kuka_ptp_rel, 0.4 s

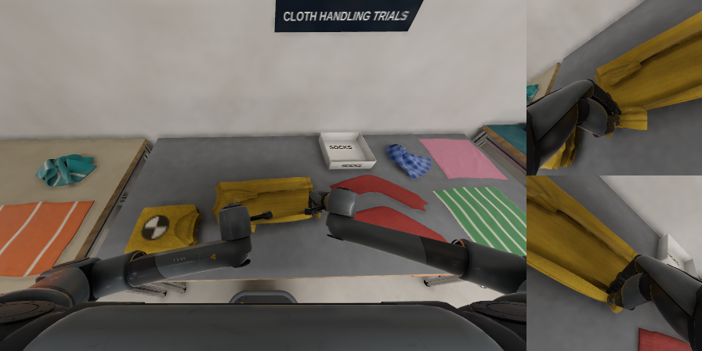R joints 17 67 -60 126 17 -60 72, 438 -195 838, -14 -1 -99, 99 6 -14, 0, tips 15 40 124, 24 51 125, 6 52 125, -13 48 121. L joints 18 42 -69 130 2 -101 101, 373 85 866, -13 -5 -99, -90 -41 14, 0, tips 17 -46 120, 25 -59 125, 6 -57 124, -13 -52 121. Torso joints 719. Base. Head 0 52. Camera 126 0 1467, 62 0 -79, 0 -100 0

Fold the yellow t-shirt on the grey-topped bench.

R: PTP_REL {A1 6.60, A2 -1.00, A3 1.05, A4 -1.65, A5 15.08, A6 -5.24, A7 -5.93}
L: PTP_REL {A1 5.07, A2 2.18, A3 9.45, A4 -0.48, A5 17.54, A6 3.95, A7 -14.44}
